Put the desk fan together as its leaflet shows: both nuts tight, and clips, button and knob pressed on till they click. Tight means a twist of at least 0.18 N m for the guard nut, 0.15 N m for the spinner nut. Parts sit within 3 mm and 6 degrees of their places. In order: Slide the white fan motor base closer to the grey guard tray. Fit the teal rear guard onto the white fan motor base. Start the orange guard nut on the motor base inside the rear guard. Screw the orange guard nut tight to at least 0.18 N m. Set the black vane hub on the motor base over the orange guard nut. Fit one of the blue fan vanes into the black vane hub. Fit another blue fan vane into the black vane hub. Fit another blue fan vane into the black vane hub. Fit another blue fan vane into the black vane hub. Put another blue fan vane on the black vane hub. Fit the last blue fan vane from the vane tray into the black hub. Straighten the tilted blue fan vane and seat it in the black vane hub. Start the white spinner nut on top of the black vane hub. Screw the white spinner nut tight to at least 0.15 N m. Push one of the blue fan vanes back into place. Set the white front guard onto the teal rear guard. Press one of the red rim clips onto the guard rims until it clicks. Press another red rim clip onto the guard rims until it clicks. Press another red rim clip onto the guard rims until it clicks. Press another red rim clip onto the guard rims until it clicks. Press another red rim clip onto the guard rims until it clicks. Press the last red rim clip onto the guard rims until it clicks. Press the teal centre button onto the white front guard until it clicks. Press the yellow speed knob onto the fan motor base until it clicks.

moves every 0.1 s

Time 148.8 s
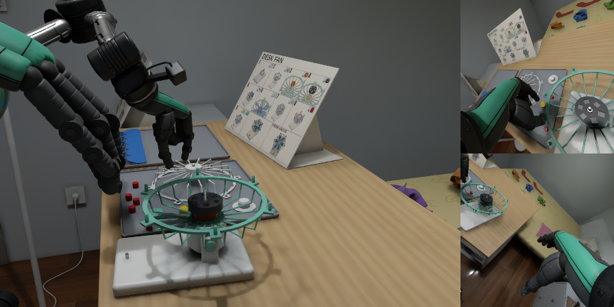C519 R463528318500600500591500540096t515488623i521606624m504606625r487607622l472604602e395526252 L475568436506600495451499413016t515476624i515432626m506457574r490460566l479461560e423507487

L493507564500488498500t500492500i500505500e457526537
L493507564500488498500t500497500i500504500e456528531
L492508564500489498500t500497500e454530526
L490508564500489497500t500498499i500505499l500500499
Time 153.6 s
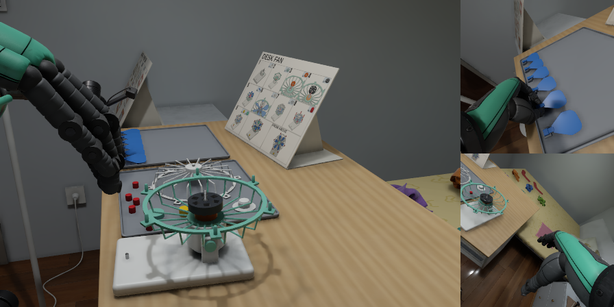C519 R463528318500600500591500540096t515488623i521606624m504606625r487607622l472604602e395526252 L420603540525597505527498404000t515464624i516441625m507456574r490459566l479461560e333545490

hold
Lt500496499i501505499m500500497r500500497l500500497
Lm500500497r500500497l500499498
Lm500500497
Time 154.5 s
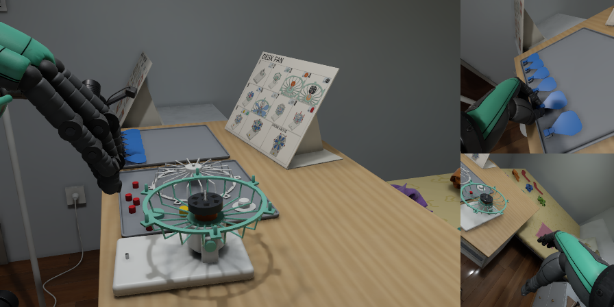C519 R463528318500600500591500540096t515488623i521606624m504606625r487607622l472604602e395526252 L420602540525597505527498404000t515464624i516442626m507456568r490459560l479460555e333545490

L502476497500506499500
L510471487501515499500m500500499
L521472474501524500500t500494498m500500499r500499499e492497494
L531478462501529500500
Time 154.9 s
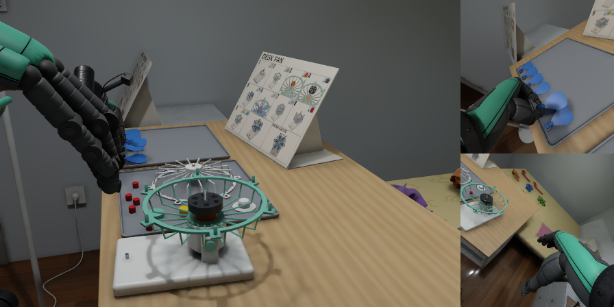C519 R462528318500600500591500540096t515488623i521606624m504606625r487607622l472604602e395526252 L424591534527596501507499400000t515464624i516443626m507456567r490459560l478460554e330543488

L537484455500530499500t500493498i501507498m500500499l501499499
L539487452500530499500t501492498m500500499r500500499
L539487452500530499500m500499498l500499499e511498510
L540487452500530499500r500500499l500500499e514502513
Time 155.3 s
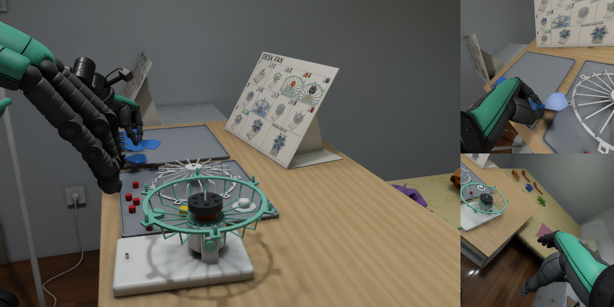C519 R463528318500600500591500540096t515488623i521606624m504606625r487607622l472604602e396526252 L440585514525596491465500406000t515463624i516443626m507456566r490458559l479459553e333541490

L540487452499530498500
L539487451499530498500
L538487451499530499500
L535488449499530499500e530496519
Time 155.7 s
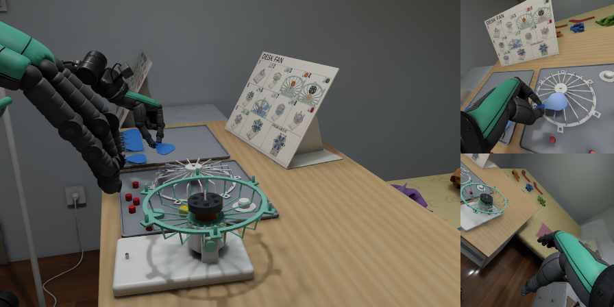C519 R463528318500600500591500540096t515488623i521606624m504606625r487607622l472604602e395526252 L455579493521596480429501430000t515463624i516443626m507455565r490458558l478459553e343539497

Re500500500 L533488447499531499500e532498518
L528487444499531498500e536497515
L525489442499530499500e537497515
L523488441499530499500
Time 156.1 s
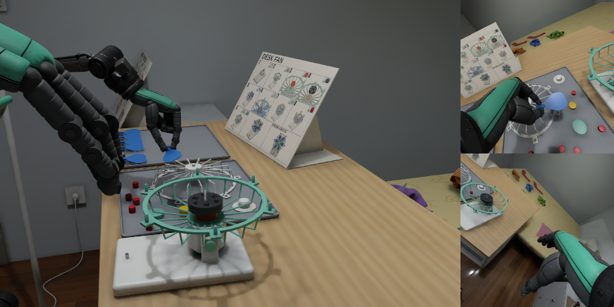C519 R463528318500600500591500540096t515488623i521606624m504606625r487607622l472604602e396526252 L467574470511595473406502467000t515463624i516443626m507455565r490458558l478459553e358538504

L521488440499530499500
L520489440498530499500
L520489440498530499500
L521489440498530499500
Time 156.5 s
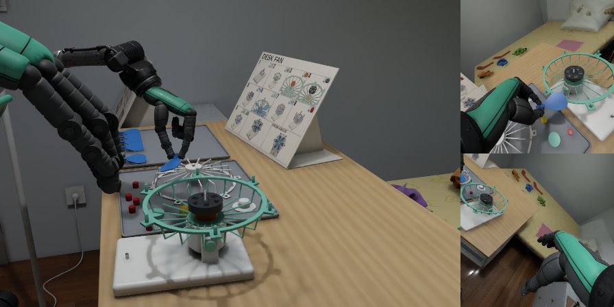C519 R462528318500600500591500540096t515488623i521606624m504606625r487607622l472604602e396526252 L474570445500595469401503510000t515463624i516443626m507455565r490458558l478459553e379533507

L521489440499530500500
L520488439499529500500
L520490440498529500500e564484482
L518498447498529500500e558488478
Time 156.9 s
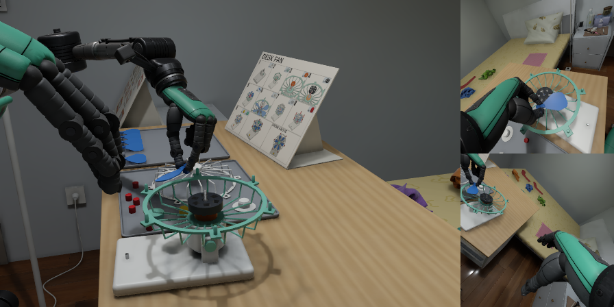C519 R463528318500600500591500540096t515488623i521606624m504606625r487607622l472604602e396526252 L481565419487595471414503550000t515463624i516443626m507455565r490458558l478459553e405527502

L515506457499527500500e549494477
L509515475499519500500e532502483
L504517491499510499500
L501513500499504499500
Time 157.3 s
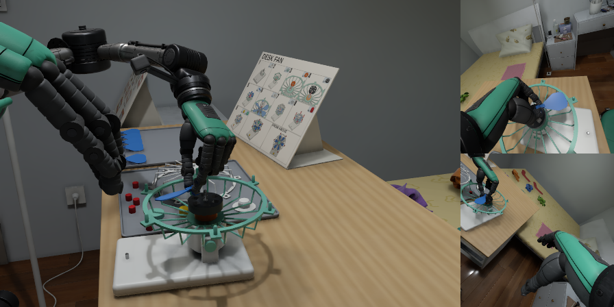C519 R463528317500600500591500540096t515488623i521606624m504606625r487607622l472604602e396526252 L485570408479595476432504573000t515463624i516443626m507455565r490458558l478459553e419526495

hold
hold
hold
L500501501498498501500
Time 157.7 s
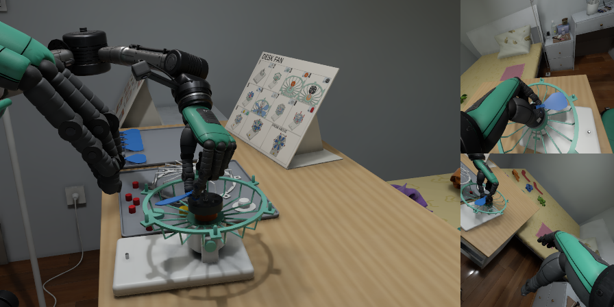C519 R463528318500600500591500540096t515488623i521606624m504606625r487607622l472604602e396526252 L485571408479595475432504574000t515463624i516443626m507455565r490458558l478459553e419527495

L502501503494497503500
L502502504493497504500
L501504503
L500505500
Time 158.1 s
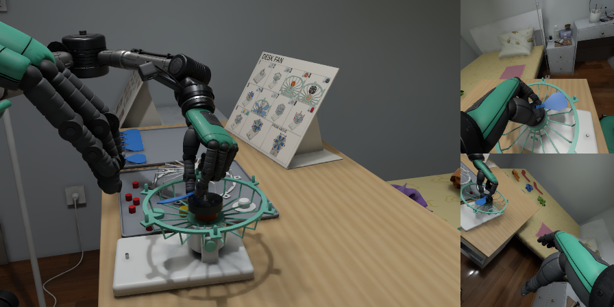C519 R463528318500600500591500540096t515488623i521606624m504606625r487607622l472604602e396526252 L486572409476592468430507571000t515463624i516443626m507455565r490458558l478459553e418529496

L500504499
L500502500
L500502500
L500502500
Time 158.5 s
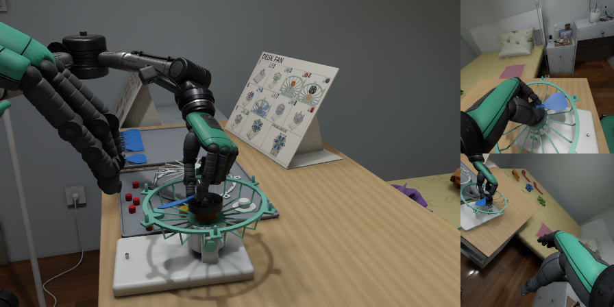C519 R463528318500600500591500540096t515488623i521606624m504606625r487607622l472604602e396526252 L486573409476592468430507571000t515463624i516443626m507455565r490458558l478459553e418529496

L500502500
L500502501
L500500500
hold
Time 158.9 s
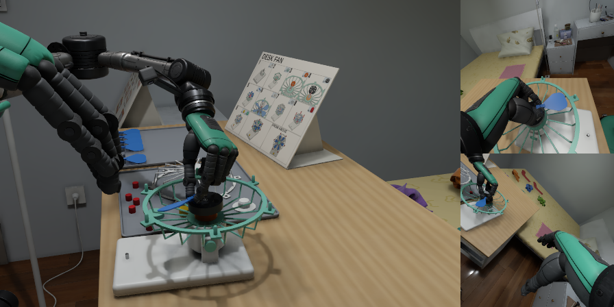C519 R462528317500600500591500540096t515488623i521606624m504606625r487607622l472604602e396526252 L486574408477592468430507571000t516463624i516443626m507455565r490458558l478459553e418529496

hold
hold
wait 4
L500502500
hold
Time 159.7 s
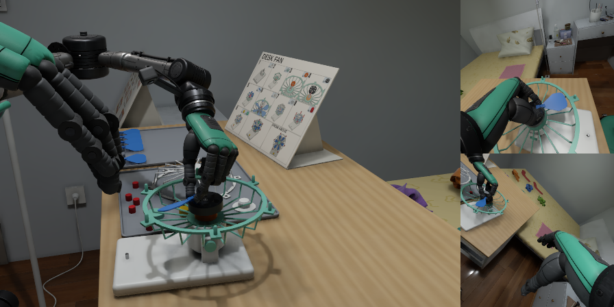C519 R463528318500600500591500540096t515488623i521606624m504606625r487607622l472604602e396526252 L486574408477592468430507571000t516463624i516443626m507455565r490458558l478459553e418529496

L499502501
L500503501499500500500
L500504500
L500500500
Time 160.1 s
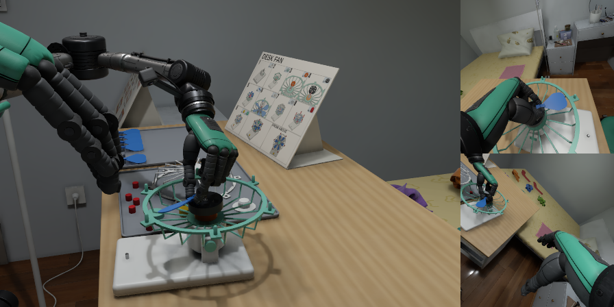C519 R462528318500600500591500540096t515488623i521606624m504606625r487607622l472604602e396526252 L486574408477592467430508571000t516463624i516443626m507455565r490458558l478459553e418529496

hold
hold
hold
hold
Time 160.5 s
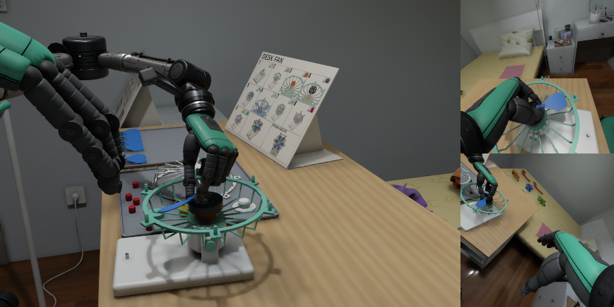C519 R463528318500600500591500540096t515488623i521606624m504606625r487607622l472604602e396526252 L486574408477592467430507571000t516463624i516443626m507455565r490458558l478459553e418529496

hold
hold
L500498500
L500496500
L500496500
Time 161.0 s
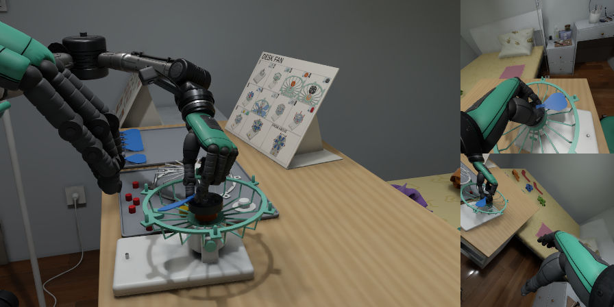C519 R463528318500600500591500540096t515488623i521606624m504606625r487607622l472604602e396526252 L486573408477592467430507571000t516463624i516443626m507455565r490458558l478459553e418529496

hold
hold
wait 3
L499500501
hold
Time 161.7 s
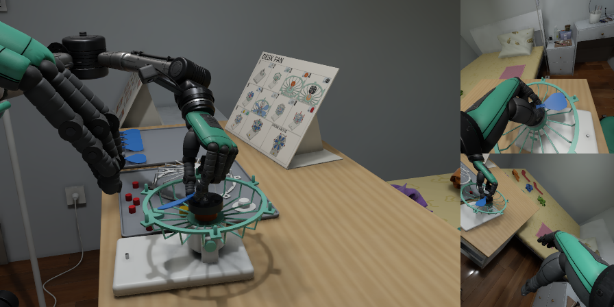C519 R463528318500600500591500540096t515488623i521606624m504606625r487607622l472604602e396526252 L486573409477592467430507571000t516463624i516443626m507455565r490458558l478459553e418529496

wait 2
L500500500500500501500
L500500500501499503500
L500501500501499504500
L500501500500499503500
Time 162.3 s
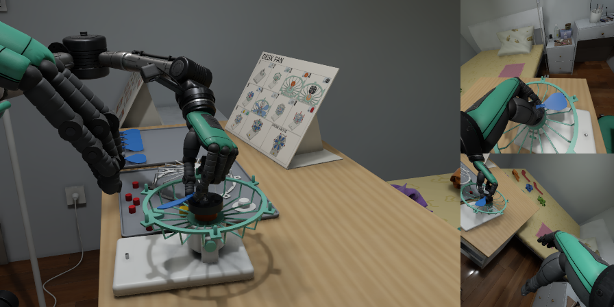C519 R463528318500600500591500540096t515488623i521606624m504606625r487607622l472604602e396526252 L486573409474591468429504570000t516463624i516443626m507455565r490458558l478459553e418529496

L500502500
L500502500
hold
L500501500
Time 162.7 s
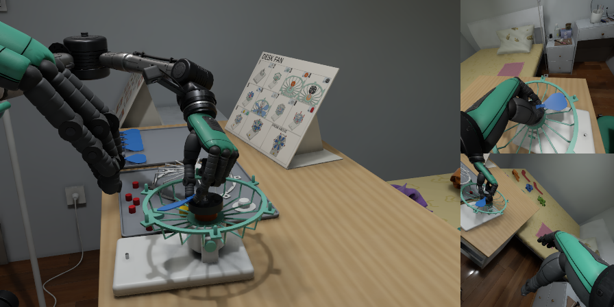C519 R463528318500600500591500540096t515488623i521606624m504606625r487607622l472604602e396526252 L486574409473591467429504570000t516463624i516443626m507455565r490458558l478459553e419529496

L500502500
L500502500
L500502500
L500503500
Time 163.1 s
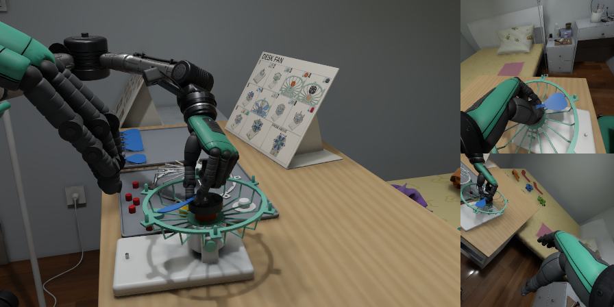C519 R463528318500600500591500540096t515488623i521606624m504606625r487607622l472604602e396526252 L486575409473591467429504570000t516463624i516443626m507455565r490458558l478459553e419530496

L499503500
L500500500
hold
L500500500
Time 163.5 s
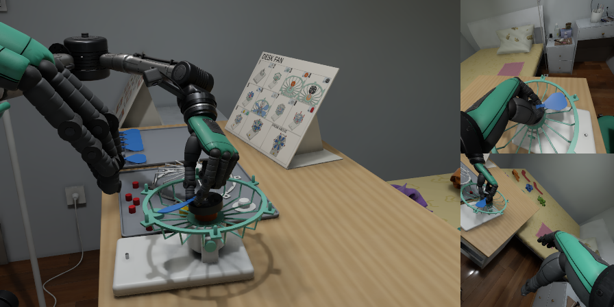C519 R463528318500600500591500540096t515488623i521606624m504606625r487607622l472604602e396526252 L486575409473591467429504570000t516463624i516443626m507455565r490458558l478459553e419530495

hold
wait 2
Lt501494498i501507498
Lt500498499i500503499
Lt500501500i500499500
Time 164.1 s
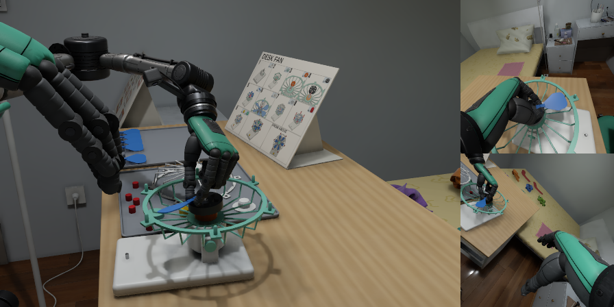C519 R463528318500600500591500540096t515488623i521606624m504606625r487607622l472604602e396526252 L486575409473591467429504570000t516463624i516442626m507455565r490458558l478459553e419530496

Lt500501500
Lt500502500i500498500
Lt500502500i500498500
Lt500503500i500497500
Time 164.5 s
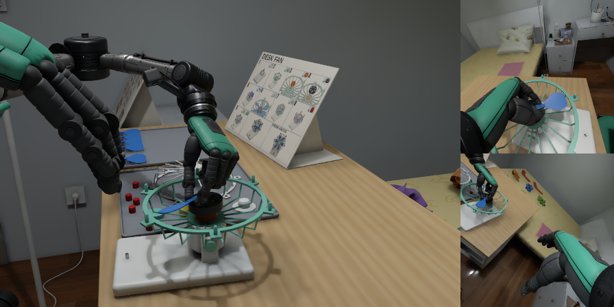C519 R463528318500600500591500540096t515488623i521606624m504606625r487607622l472604602e396526252 L486575409473591467429504570002t516465624i516441626m507455565r490458558l478459553e419530496

hold
L499499500t500503500i500497500
L501492502500499500500i499498500
L503482506501498499500t500502500i499498500
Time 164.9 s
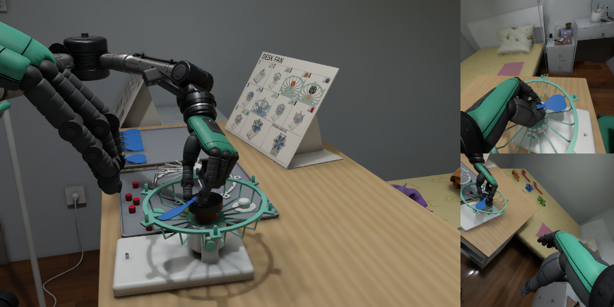C519 R463528318500600500591500540096t515488623i521606624m504606625r487607622l472604602e396526252 L486574409473591467428504570007t516468624i516438626m507455565r490458558l478459553e418530496

L498476516502490499500t499500500m500500502r500500502l501501502
L487477527503480498500i500500499m500501507r500500504l500501504
L477486541503473498500r500501504l500501503
L471497552504471498500i500501500m499499504r500500503
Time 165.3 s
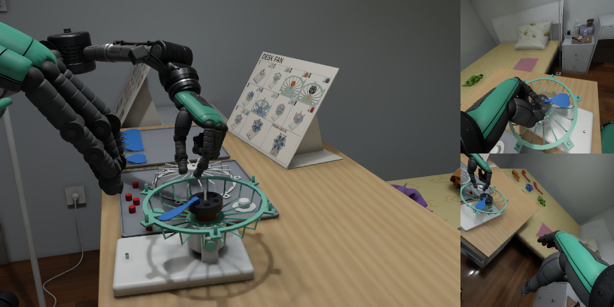C519 R463528317500600501591500540096t515488623i521606624m504606625r487607622l472604602e396526252 L482566420484592465414504550007t515468624i516437625m507456570r490458561l478460556e405528502

L469504557504471499500m499500502r500500502l500500502
L468506558505472499500m500500502r500500502
L468506558505472500500m500501503r500500502
L468506558505471501500m500500502l501500502e435514493
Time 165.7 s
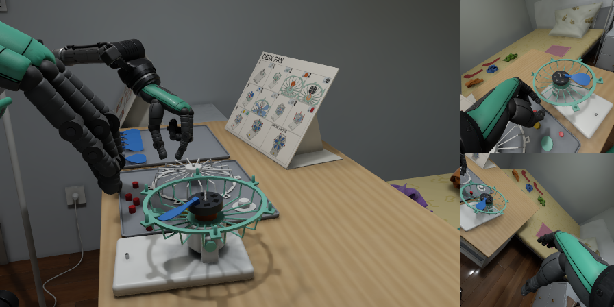C519 R463528318500600500591500540096t515488623i521606624m504606625r487607622l472604602e396526252 L470568444500594467401504511006t515468624i516438626m506456573r490459564l478460558e374533507

L469506558505471501500m500500501r500501501e440515487
L469507558506471502500r500501501e444513484
L469507558505471503500r500501501l500501501e450508481
L469506558505471503500e457505479
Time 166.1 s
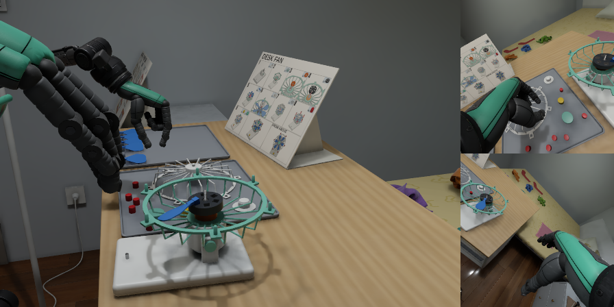C519 R463528318500600500591500540096t515488623i521606624m504606625r487607622l472604602e395526252 L458570468511596475405503469006t515468624i516438626m506456574r490459565l479461559e350538501

L469507558505471504500e464503480
L470506558505471504500e471503481
L471505559504471504500e478498485
L469507559503471505500e483497488
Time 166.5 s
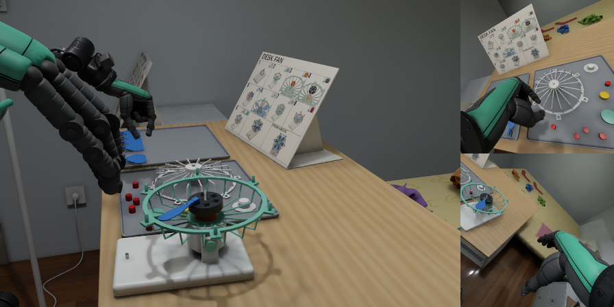C519 R463528318500600500591500540096t515488623i521606624m504606625r487607622l472604602e396527252 L448573489515598485422502438006t515468624i516438626m506456574r490460566l478461560e337540493

L469506559503471505500e487495491
L470507559503471505500e493495495
L472506559503471505500e500495500
L471506559502471506500e504494504
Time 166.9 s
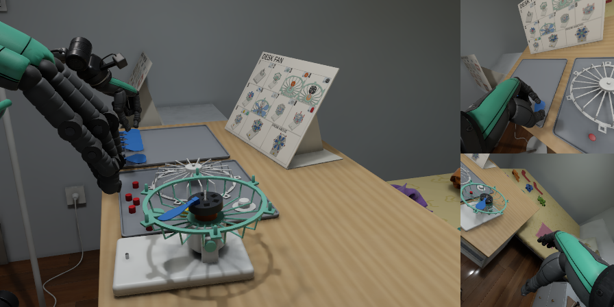C519 R463528318500600500591500540096t515488623i521606624m504606625r487607622l472604602e396526252 L436575514514599494454501411006t515468624i516438626m506456574r490460566l478461560e333538490

L470507559501471506500e508494507
L470506559501471506500e510494509
L472508558500471506500e514493512
L474511555500471506500e518494514
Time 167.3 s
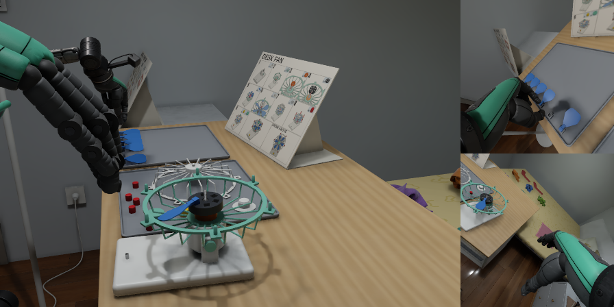C519 R463528318500600500591500540096t515488623i521606624m504606625r487607622l472604602e396526252 L422579542507600499499499400006t515468624i516438626m506456574r490460566l478461560e336536493

L481516540500475505500
L490520521500482504500
L497516508500490503500
hold
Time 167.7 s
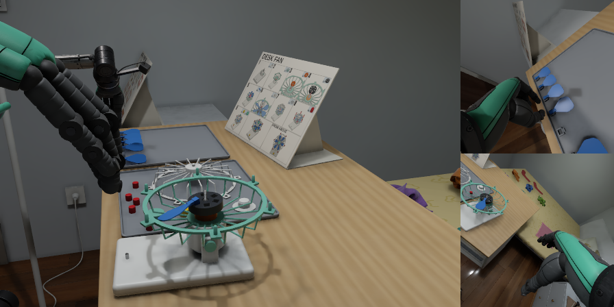C519 R463528318500600500591500540096t515488623i521606624m504606625r487607622l472604602e396526252 L417585553502600500525499403006t515468624i516438626m506456574r490460566l478461560e343535497

hold
L500500500500500500500
hold
L500507500
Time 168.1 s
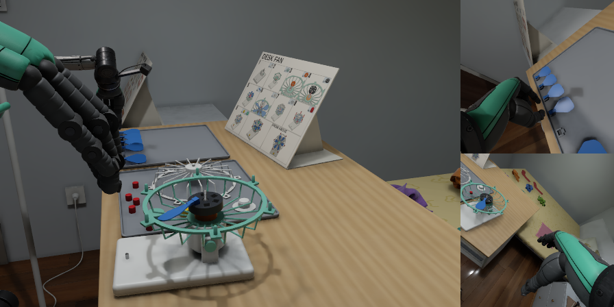C519 R463528318500600500591500540096t515488623i521606624m504606625r487607622l472604602e396526252 L417586553502600500527499404006t515468624i516438626m506456574r490460566l478461560e343535498

L500516499
L500524499
L500527500
L500524500500499500500e504504502
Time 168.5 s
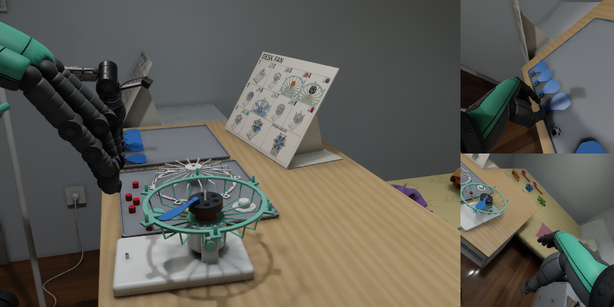C519 R463528318500600500591500540096t515488623i521606624m504606625r487607622l472604602e396526252 L417595553501600500527499404006t515468624i516438626m506456574r490460566l478461560e344535498

L500518500e502505501
L500514500
L500512500
L499508500
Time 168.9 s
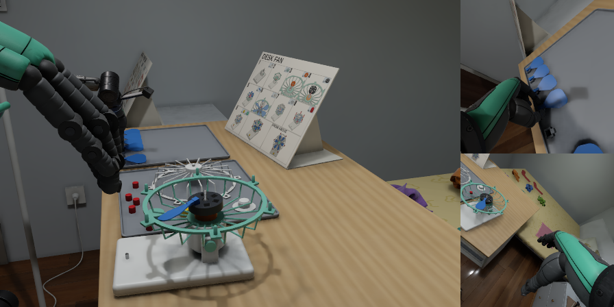C519 R463528318500600500591500540096t515488623i521606624m504606625r487607622l472604602e396526252 L417602553501600500528499404006t515468624i516438626m506456574r490460566l478461560e345536499

L500503500
hold
Lt500499500i500503500
Lt500496500i501506500
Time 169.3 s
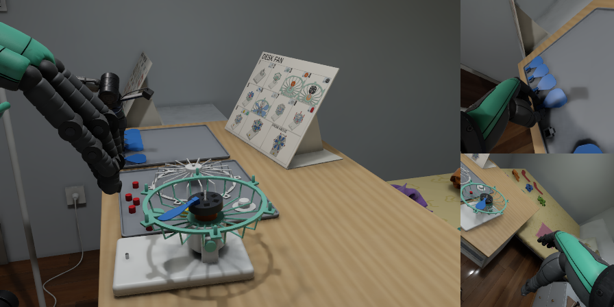C519 R463528318500600500591500540096t515488623i521606624m504606625r487607622l472604602e396526252 L417603553501600500528499404005t515468624i516439626m506456574r490460566l478461560e345536499

Li501506500
Lt500496500i501506499
Lt500496500i500501499
Lt500498499i500505498
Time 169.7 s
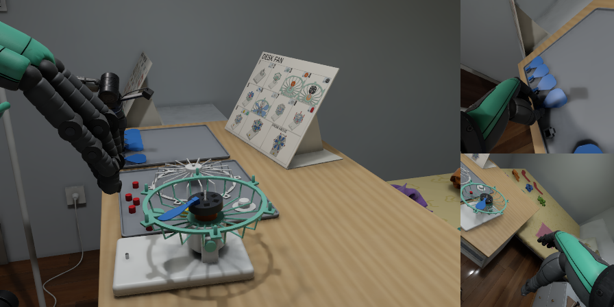C519 R463528318500600500591500540096t515488623i521606624m504606625r487607622l472604602e396526252 L417602553501600500527499404001t515465625i516442626m506456574r490460566l478461560e345536499

Lt500494498i501509497m500500498r500500498l501499498
Lm500500497r500500497
Lm500500497l501500497
Lt501494498m500500497r500500497l500500497
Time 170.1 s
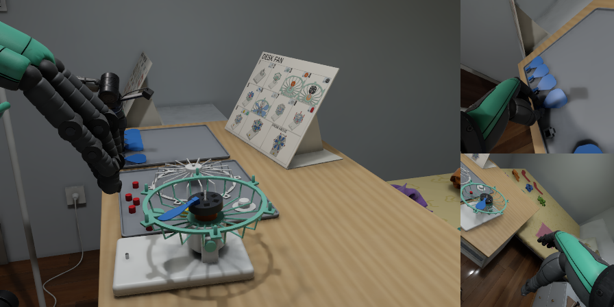C519 R463528318500600500591500540096t515488623i521606624m504606625r487607622l472604602e396526252 L417602553501600500528499404000t515465624i516444625m506456571r490460563l479461557e345536499

Li501507498m500500497r500500497
Lm500500497l500500498
Lm500500497r500500497l501499498
hold
L500498500m500500497r500499498l500499498
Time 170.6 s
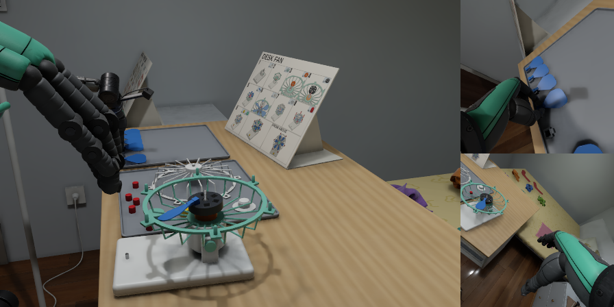C519 R463528318500600500591500540096t515488623i521606624m504606625r487607622l472604602e396526252 L417602553501600500527499404000t515465624i516444626m507456567r490460559l479460554e345536499

L500496499
L502489495500503500500
L505482489500508500500r499499499l500499499
L513481474500519499500
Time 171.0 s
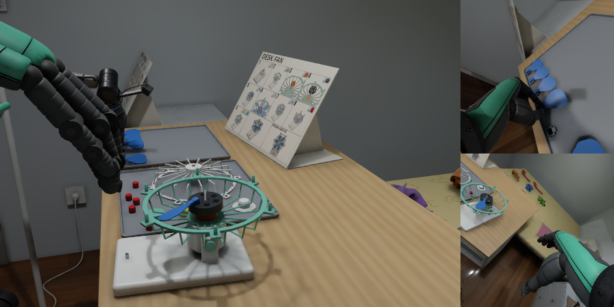C519 R463528318500600500591500540096t515488623i521606624m504606625r487607622l472604602e396526252 L418598551501600500522499403000t515465624i516444625m507456565r490459558l478459553e343535498

L520484458500531499500e480498487
L525486448500539499500e478498485
L528486444500542499500e481498486
L529486443500543499500e486496489
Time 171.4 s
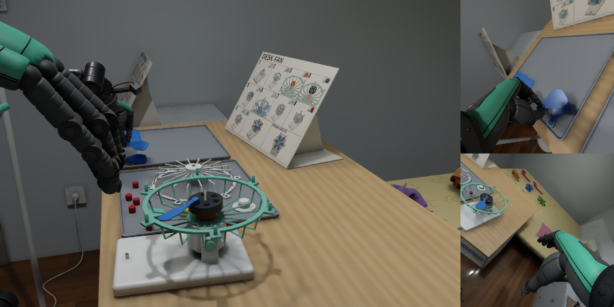C519 R463528318500600500591500540096t515488623i521606624m504606625r487607622l472604602e396526252 L426593534502600500480500402000t515465624i516444625m507456565r490458557l478458552e335534493

L528486443500543498500e489498490
L528485443499543498500e493496494
L528486443499543499500e500496500
L529486443499543499500e507497506
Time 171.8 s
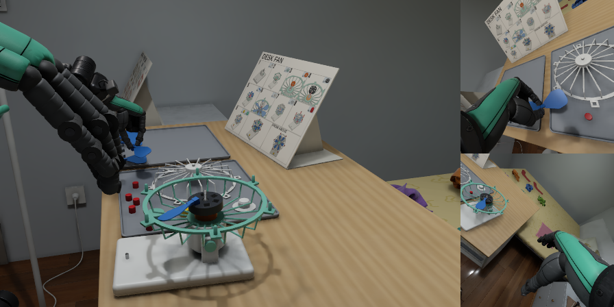C519 R462528318500600500591500540096t515488623i521606624m504606625r487607622l472604602e396526252 L439586507503600498422501437000t515465624i516444625m507456565r490458557l478458552e333532491

L529486443498543498500e513499510
L529486443498543498500e521501515
L529486443498543499500e529503520
L530485443498543499500e539504524
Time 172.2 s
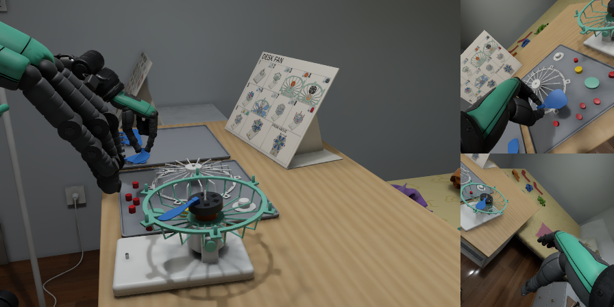C519 R462528318500600500591500540096t515488623i521606624m504606625r487607622l472604602e396526252 L449581486503600496401503486000t515465624i516444625m507456565r490458557l478458552e341532497

L530485443498543500500e549503525
L530485443498543500500e558501524
L529487443498543500500
L530484443497543499500
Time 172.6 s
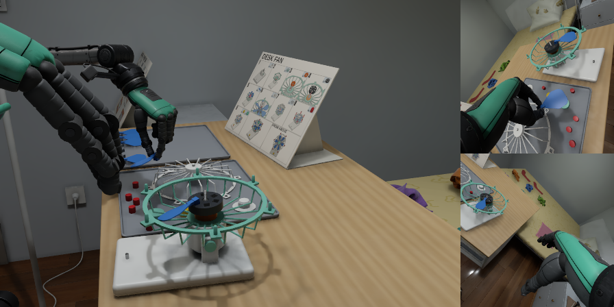C519 R463528318500600500591500540096t515488623i521606624m504606625r487607622l472604602e396526252 L462574460499600493415503552000t515465624i516444625m507456565r490458557l478458552e364533506

L529486443498543500500
L529485442498543500500
L530485442498543501500
L530486443499542501500e586489476
